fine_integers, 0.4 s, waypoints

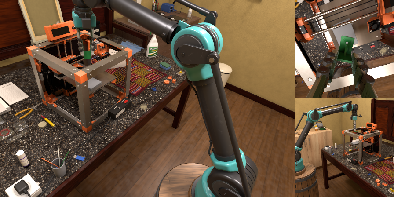R 763 466 378, 1 0 -100, 31 -95 0, 29. Camera -50 359 778, 75 -19 -63, -15 -98 12
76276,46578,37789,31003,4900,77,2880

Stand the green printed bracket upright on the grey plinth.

76291,46813,29847,31008,4892,70,1894
